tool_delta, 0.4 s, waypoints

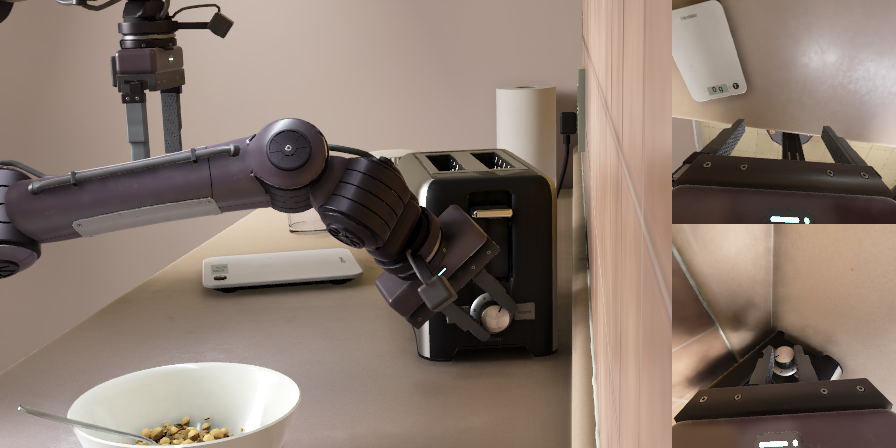R 144 302 1014, 61 66 44, -73 68 -2, 29. L -221 145 1238, 0 100 0, -16 0 -99, 110. Camera 359, -1 19 98, 100 4 0

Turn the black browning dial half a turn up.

R501500503500501500510 L500500500500500500500
